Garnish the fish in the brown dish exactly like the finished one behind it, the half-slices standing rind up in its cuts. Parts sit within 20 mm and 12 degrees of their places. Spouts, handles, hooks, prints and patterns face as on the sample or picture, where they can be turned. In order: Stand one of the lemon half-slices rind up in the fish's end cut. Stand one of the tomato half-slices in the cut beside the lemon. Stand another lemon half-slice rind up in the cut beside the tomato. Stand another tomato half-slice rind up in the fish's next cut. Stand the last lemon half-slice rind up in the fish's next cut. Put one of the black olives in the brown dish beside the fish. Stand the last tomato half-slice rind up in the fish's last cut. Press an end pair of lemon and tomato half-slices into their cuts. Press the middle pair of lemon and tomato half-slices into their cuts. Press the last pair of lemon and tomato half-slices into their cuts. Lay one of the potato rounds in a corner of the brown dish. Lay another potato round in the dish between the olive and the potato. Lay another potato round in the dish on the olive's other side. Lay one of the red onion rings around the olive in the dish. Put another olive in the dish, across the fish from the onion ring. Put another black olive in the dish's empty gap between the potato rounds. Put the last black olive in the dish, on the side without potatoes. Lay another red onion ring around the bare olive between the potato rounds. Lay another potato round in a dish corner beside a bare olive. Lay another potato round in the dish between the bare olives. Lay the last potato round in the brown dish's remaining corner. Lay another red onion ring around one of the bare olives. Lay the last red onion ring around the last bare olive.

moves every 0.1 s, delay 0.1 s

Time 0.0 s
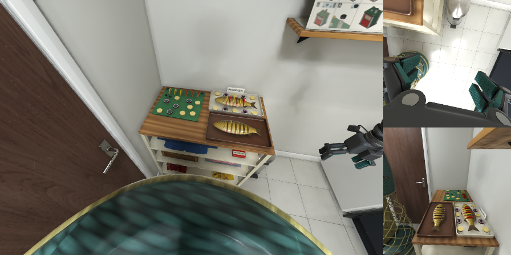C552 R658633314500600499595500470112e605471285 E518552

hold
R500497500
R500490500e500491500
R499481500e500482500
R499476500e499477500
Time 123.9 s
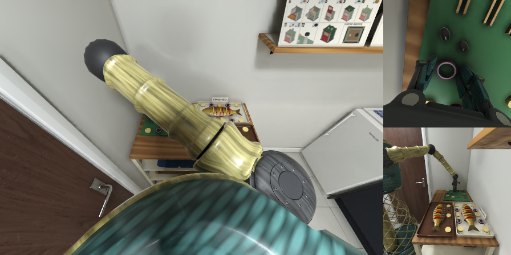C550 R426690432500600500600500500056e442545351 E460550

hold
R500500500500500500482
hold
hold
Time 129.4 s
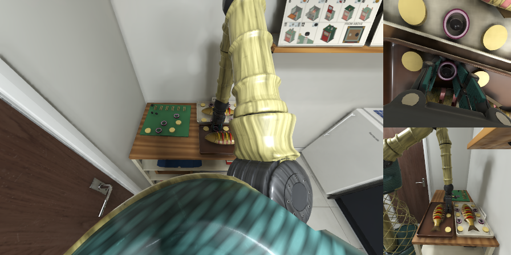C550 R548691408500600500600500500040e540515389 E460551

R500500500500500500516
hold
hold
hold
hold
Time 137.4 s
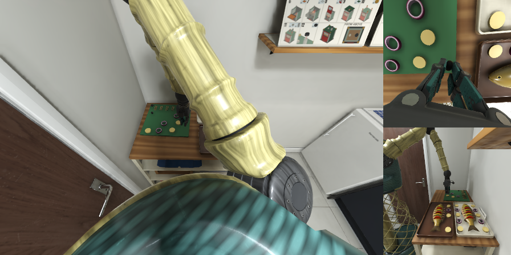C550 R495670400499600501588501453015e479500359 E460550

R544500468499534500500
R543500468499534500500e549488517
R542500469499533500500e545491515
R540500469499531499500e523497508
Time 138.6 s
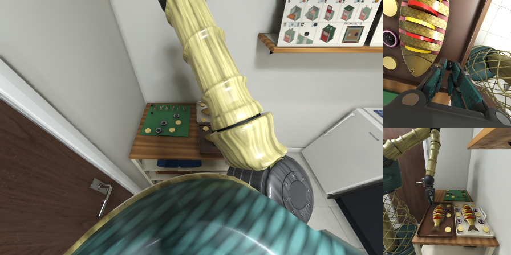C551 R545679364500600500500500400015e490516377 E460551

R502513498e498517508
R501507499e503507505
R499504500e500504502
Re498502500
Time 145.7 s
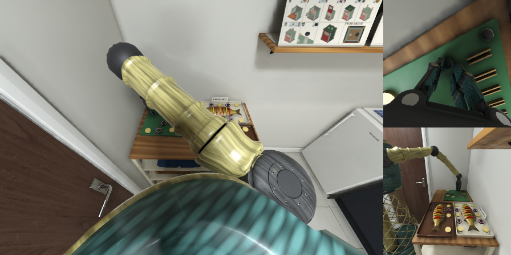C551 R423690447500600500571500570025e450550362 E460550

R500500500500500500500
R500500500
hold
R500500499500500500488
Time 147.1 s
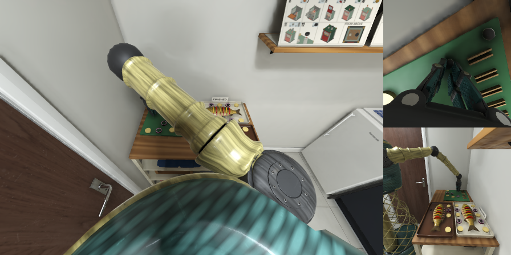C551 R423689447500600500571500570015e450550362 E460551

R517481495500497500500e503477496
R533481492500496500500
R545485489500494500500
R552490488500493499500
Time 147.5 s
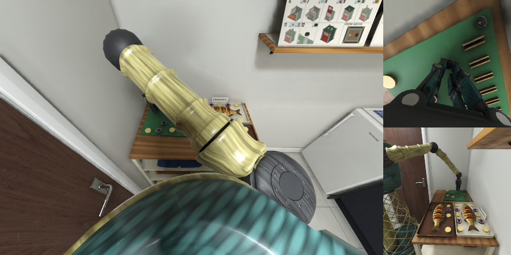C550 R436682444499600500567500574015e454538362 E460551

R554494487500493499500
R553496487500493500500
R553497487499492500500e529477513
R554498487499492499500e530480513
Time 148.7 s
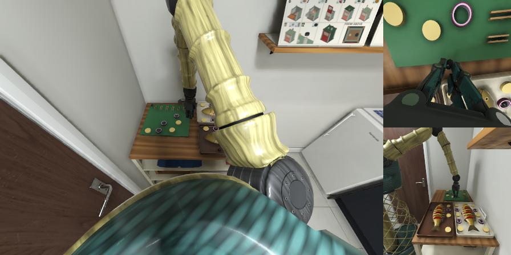C551 R505680428500600500538500592015e503511380 E460551

R553499486500493500500e544492508
R553499486500493500500e546492507
R554500487500493499500e547494506
R553500487500493499500e547495505
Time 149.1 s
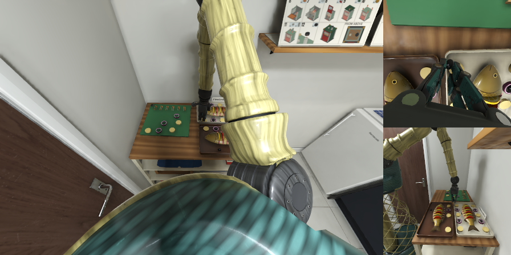C550 R528680422499600500528500596015e524508384 E460550

R553500487500493499500e547496503
R553500486500493499500e547497501
R553500486500492500500e547498498
R553500486500492500500e546498497
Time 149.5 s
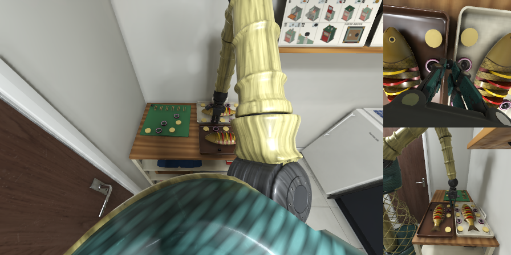C550 R551680417499600500517500599015e546506384 E460550

R553501486500493499500e546500496
R552501487500493499500e545501494
R551502487500493499500
R549503488500493499500
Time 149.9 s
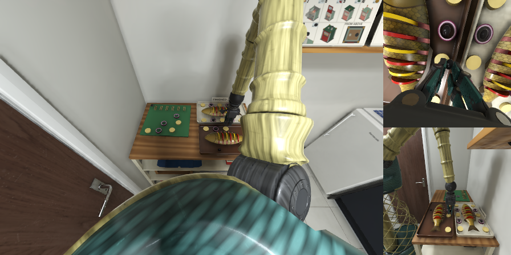C551 R574681411499600500506500600015e566506381 E460551

R540504490500495499500
R529505492500497500500
R517506496500498499500
R507505498500499499500
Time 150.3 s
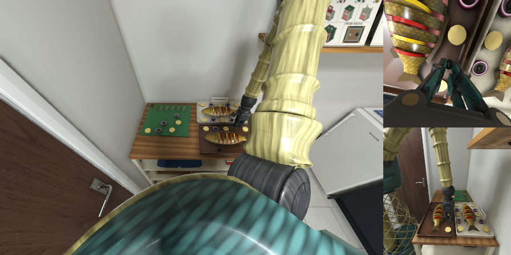C550 R588683408499600500500500600015e578509379 E460551

R501503499
R499501499
R499500499
hold
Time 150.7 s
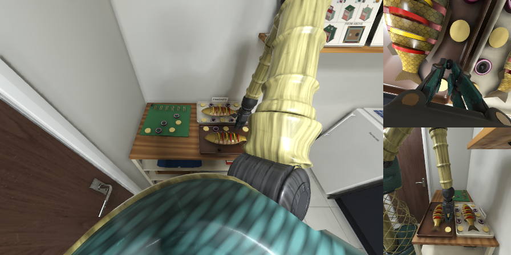C550 R588684408500600500500500600015e579510380 E460551

hold
R500504500
R499508500
R499512500
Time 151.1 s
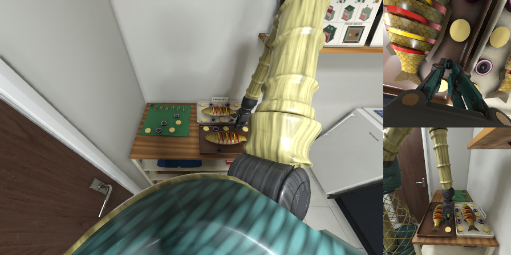C550 R588686408500600500500500600015e579511381 E460551

R499513500
R499511500
R500507499
hold
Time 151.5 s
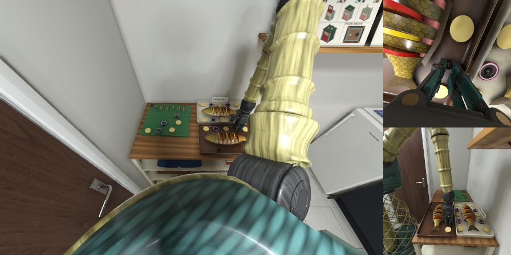C551 R588691408500600500500500600015e579516383 E460551

R499500499
hold
hold
R500500500500500500510
hold
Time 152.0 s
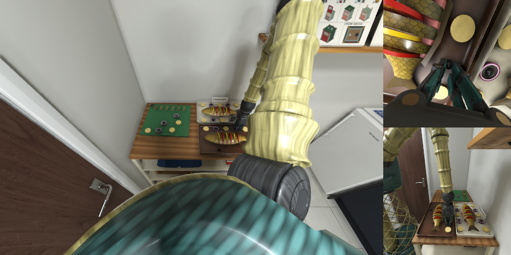C550 R588691408500600500500500600015e580516383 E460551

hold
R499499499
hold
hold
hold
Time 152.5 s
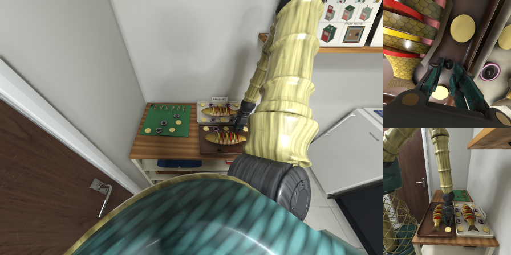C550 R588691408500600500500500600025e580516383 E460551

hold
R499492500
R496484501
R484476505500499500500
R470473509500498500500
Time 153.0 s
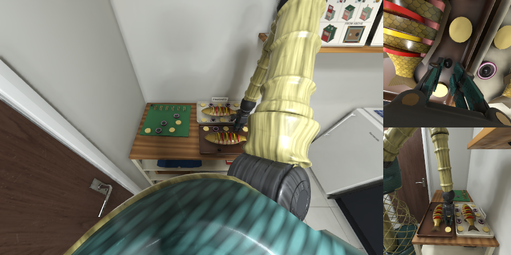C551 R587687408500600500500500600025e576511381 E460550

R457477514500497500500
R449484517500497500500
R446490518500497500500
R446493519500497500500e453500507
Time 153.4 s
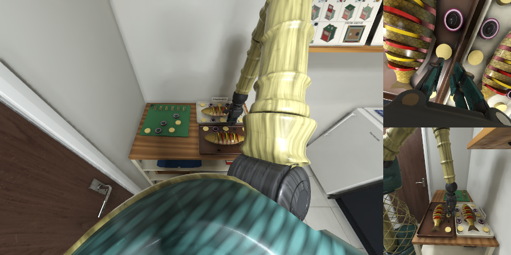C551 R568679415500600500496500600025e558505381 E460550

R447496519500497500500e454502507
R448498520500497500500e458503505
R449499520500497501500e460504503
R447499519500497501500e460505502
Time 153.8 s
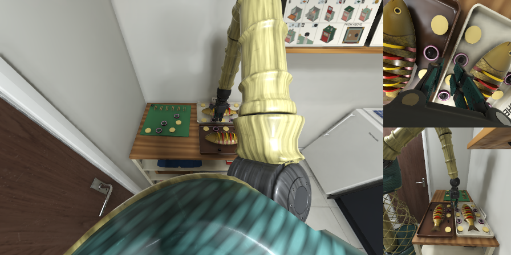C551 R546677423501600500491500600025e539506384 E460550

R446498519500497500500
R446498518500497500500
R446499518501497501500
R447500519501497501500
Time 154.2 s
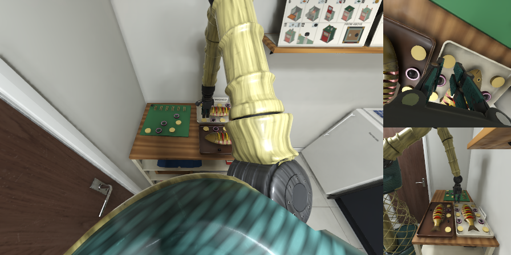C550 R523677432501600500487501599025e521509384 E460551

R448500520
R447499520500498500500e463512497
R446498518500497500500e464513496
R447498518500496501500e466514496
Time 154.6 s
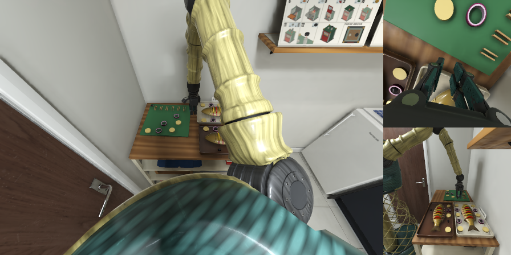C551 R500677440501600500483501599025e505514382 E460550

R447499519501497501500e468515496
R448500520501497500500e469518497
R447500519500497500500e471518496
R447499519500497501500e472520496
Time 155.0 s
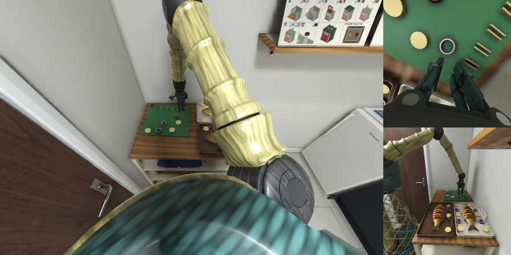C550 R476677449501600500478501598025e490522381 E460551

R447499518501497501500
R447499519501497501500
R447500519500497500500
R448501519500497500500
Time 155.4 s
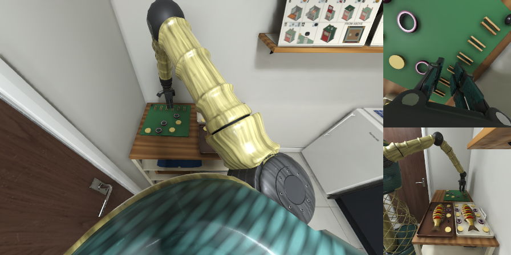C550 R453677457500600500474500597025e479533379 E460551

R447502519501497501500
R448502519501497501500
R449503519501497500500
R451505518501497500500
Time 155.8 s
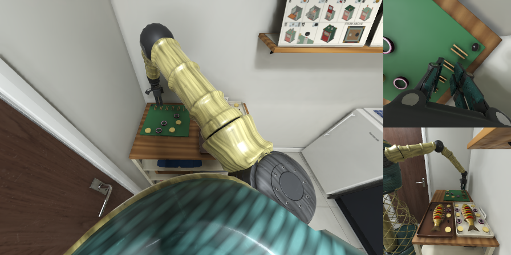C550 R433678464500600499470501595025e472544379 E460550

R459508515
R470510511501499501500
R484509507
R494507503
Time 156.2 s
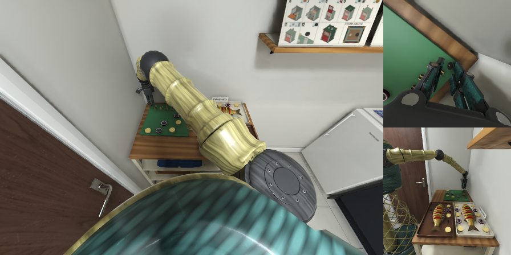C551 R415682471501600500467500594025e467567379 E460550

R499504501500500501500
R500503500
hold
hold
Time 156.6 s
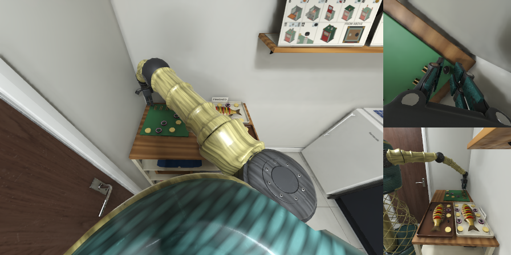C550 R414684471500600500467500594025e467569380 E460551

hold
R500503500500498500500
R500507501500497500500
R500512501500497500500
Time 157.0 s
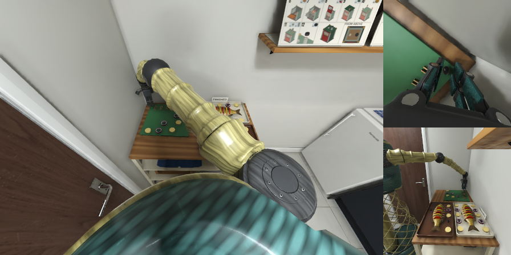C550 R413685472500600500465500594025e467570380 E460551

R500515501
R501514501
R501508501
R500504500
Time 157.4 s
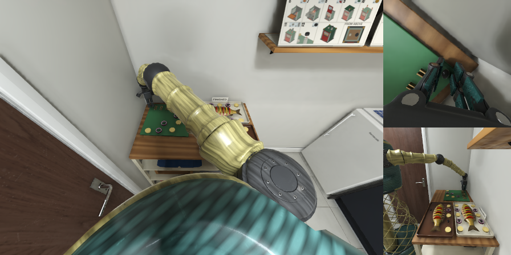C550 R414689472500600502464498593025e467574380 E460550

hold
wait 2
R500500500498499500488
hold
hold
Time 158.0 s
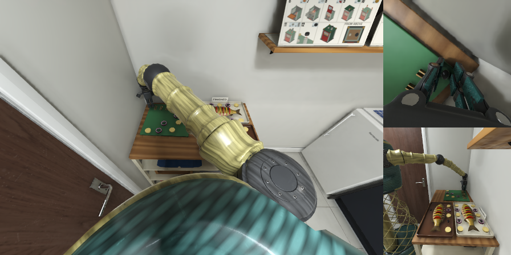C550 R413690472500600502464499593025e467574380 E460551

hold
hold
hold
hold
hold
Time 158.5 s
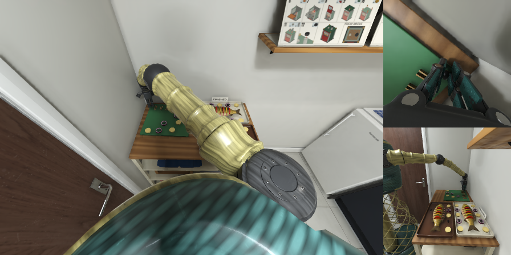C550 R413690472500600502464499593015e467574380 E460551

R500493500
R501484500
R503469498e498472498
R508458495
R520461486
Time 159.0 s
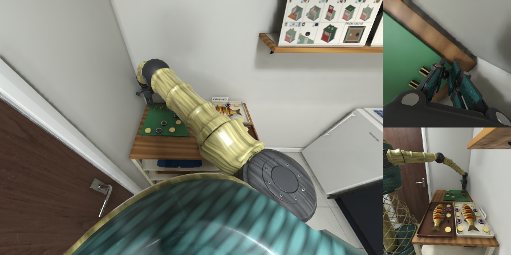C551 R414682471500600501464499593015e466562378 E460550

R534473477499501500500
R542485472499502500500
R545494470499503499500
R546499470499503499500e513460494
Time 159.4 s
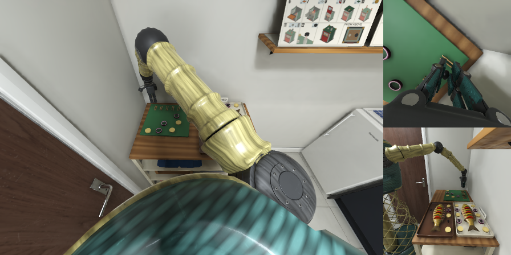C550 R429672462499600501466499594015e472537376 E460551

R545500470499503499500e514464494
R546500469499503499500e516467495
R547500469499504500500e518469496
R547500469500504500500e520472498
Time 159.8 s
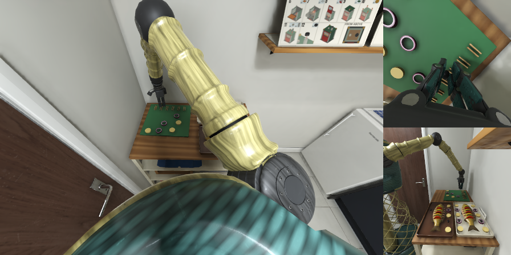C550 R449671449500600500470500595015e479522374 E460550

R546500470500503499500e521474498
R545500470499503499500e522477499
R545500470499503499500e523479500
R546500470499503499500e524480500
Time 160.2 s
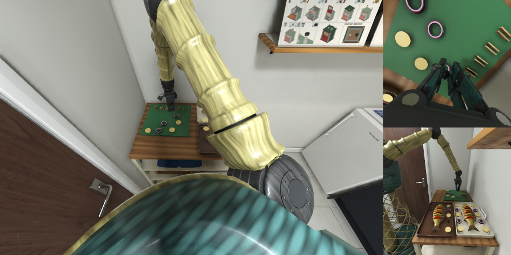C550 R469671436499600501475499597015e489511374 E460551

R546500470499504500500e525482500
R545500470500504500500
R545500470500503499500
R546500470499503499500
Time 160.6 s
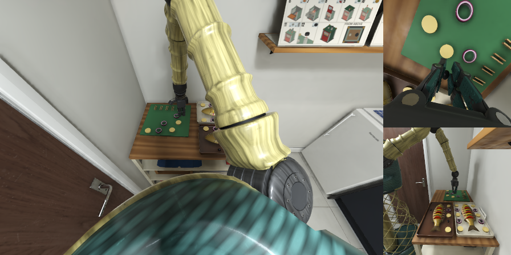C550 R489671424499600501480499598015e501503374 E460551

R545500470499503500500
R546500471500503500500
R546500470500503499500
R545500470499504499500
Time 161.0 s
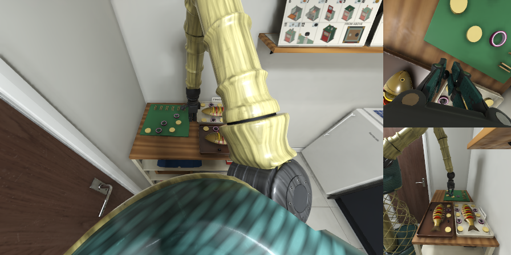C551 R509672411499600501485499599015e516498375 E460551

R544499470499504499500
R546500470500503499500
R546500470500503500500
R545500470500503500500
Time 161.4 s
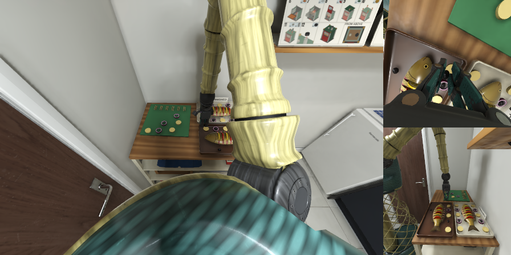C550 R529671398500600500490499599015e533495376 E460551

R546500471499503499500
R546500471499503499500
R545500470500504499500
R545500469500504499500
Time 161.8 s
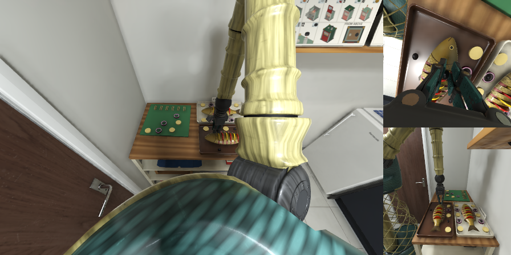C550 R549672385499600500495500600015e551494375 E460550

R546500470500503499500
R545500471500502500500
R545502471500502500500e547502490
R542509472e544510494
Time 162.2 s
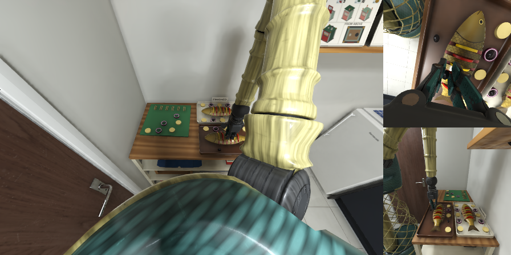C551 R568672373499600500499500600015e572494371 E460551

R537518476e538519501
R524523484e526524508
R512523493e514525512
R504517498e505519511
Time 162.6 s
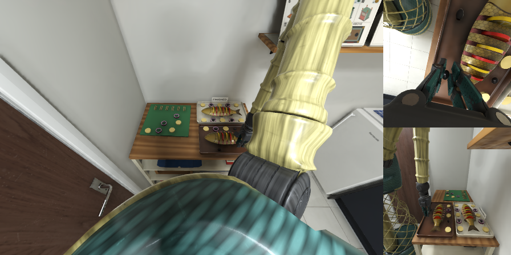C550 R581680364499600500500500600015e585503373 E460551

R501510499e501512508
R500504499500500499500e499506505
R499502499e500503502
hold
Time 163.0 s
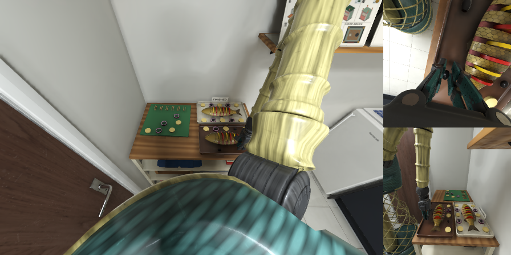C550 R582684364500600500499500600015e586506375 E460551

hold
hold
hold
hold
hold
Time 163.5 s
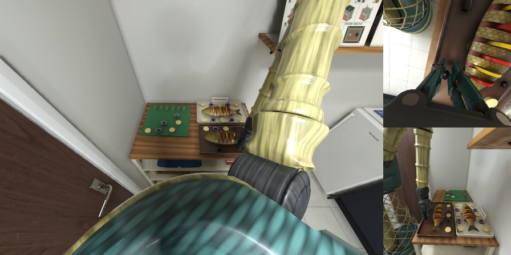C550 R582684364500600500500500600015e586507375 E460551

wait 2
R499503500
R499508500
R499512500
R500514500
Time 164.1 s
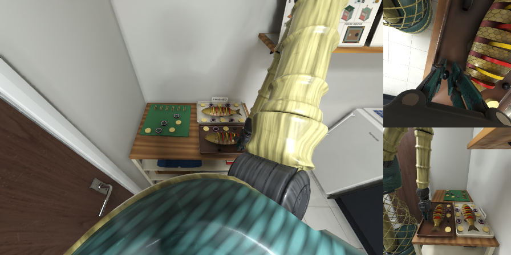C550 R582687364500600500500500600015e587510377 E460551

R500511500
R500507500
R499503499
R499502499500500500497
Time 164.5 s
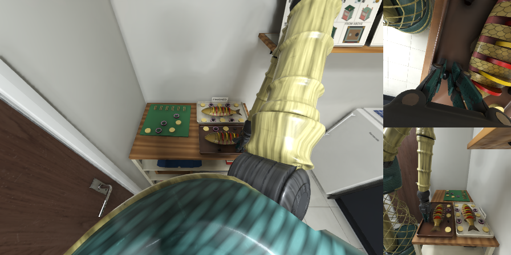C550 R582690364500600500500500600015e587513379 E460550

hold
hold
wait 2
R500500500
hold
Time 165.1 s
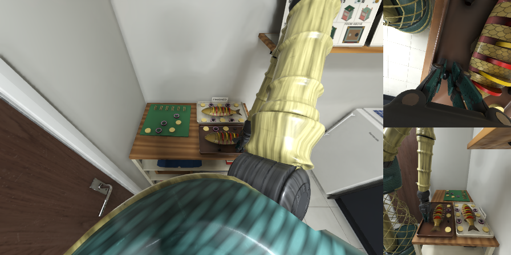C550 R582690364500600500500500600015e587513379 E460551

hold
hold
hold
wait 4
R500499499500500500510
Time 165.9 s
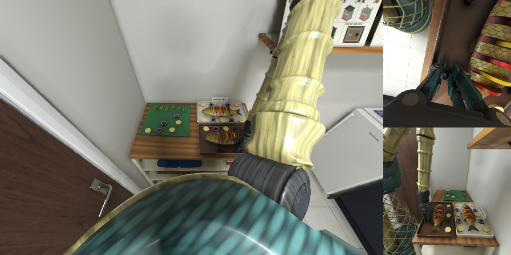C550 R582690364500600500500500600015e587513379 E460551

hold
R499500500
R499500500
hold
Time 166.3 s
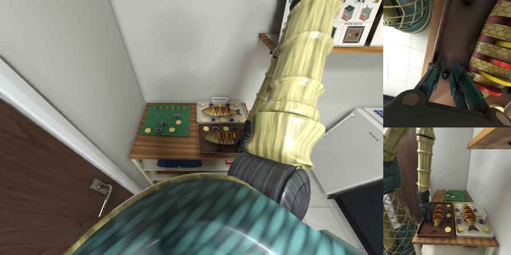C550 R582690364500600500500500600025e587513379 E460551

hold
R500493499
R499484499
R498470500
R495459502500501500500
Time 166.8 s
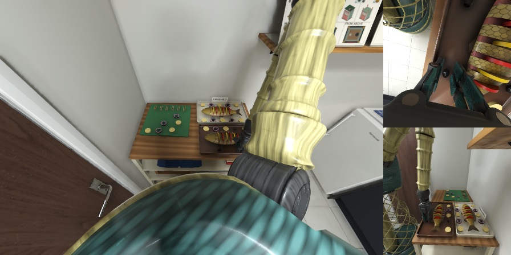C551 R582686364500600500500500600025e585506375 E460550

R482461511500505500500
R468470521500510500500
R458484529500516500500
R454494532500520500500
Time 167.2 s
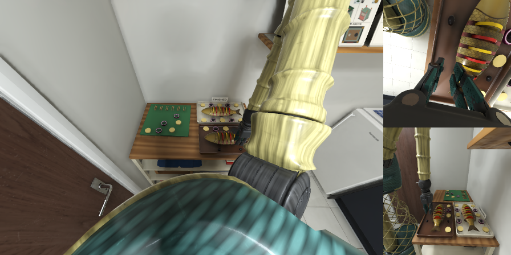C550 R573671371500600500510500599025e570493371 E460551

R454499533499522500500
R454499532500522501500
R453499532500523501500
R453499532500523501500
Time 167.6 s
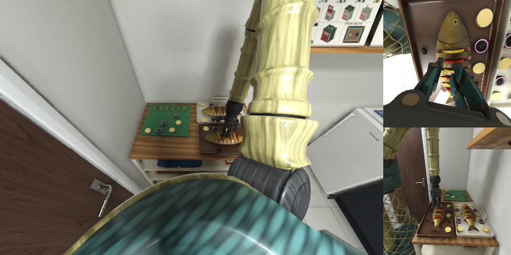C551 R553671384500600500542500591025e548493375 E460550

R453500532501522501500
R454500532501522501500e446505500
R455499532500522501500e440507498
R454498533500522501500e439509495
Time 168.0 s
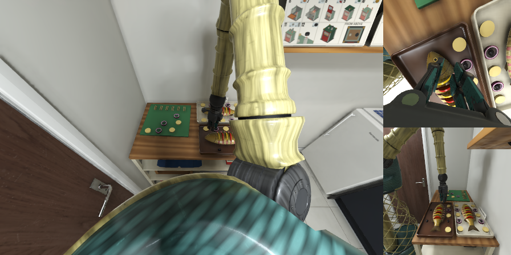C551 R533671398500600500570500572025e522495374 E460551

R454498532501522500500
R454499532501522500500
R454499532500522501500
R454500533500522501500
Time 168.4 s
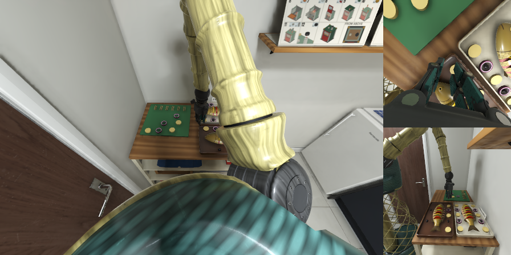C550 R513670412501600500589500545025e494502370 E460551

R454500532501522501500
R454500532501522501500e445526484
R454499532500520500500e449529484
R454500532500517500500e458530487
